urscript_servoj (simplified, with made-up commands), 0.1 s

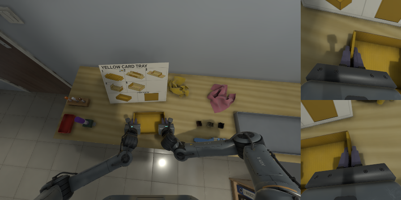R joints 38 31 -114 102 52 -66 -118, 384 -95 809, 70 1 -71, 2 -100 0, 10. L joints -1 27 -65 102 50 -49 -156, 381 112 806, 68 1 -73, 2 -100 0, 11. Torso joints 523. Base. Head 0 69. Camera 216 1 1630, 36 0 -93, 0 -100 0
right: servoj([0.6619, 0.5435, -1.9982, 1.7733, 0.9009, -1.1512, -2.0674])
right: rq_move(227)
left: servoj([-0.0207, 0.4658, -1.1375, 1.7885, 0.8714, -0.8617, -2.7223])
left: rq_move(224)
set_torso([0.523])
set_base([0.000, 0.000, 0.0000])
set_head([-0.0008, 1.2001])

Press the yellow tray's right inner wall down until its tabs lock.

right: servoj([0.6689, 0.5408, -2.0169, 1.7723, 0.9290, -1.1480, -2.0784])
right: rq_move(234)
left: servoj([-0.0236, 0.4491, -1.1526, 1.7134, 0.8733, -0.7843, -2.6908])
left: rq_move(233)
set_torso([0.520])
set_base([0.000, 0.000, 0.0001])
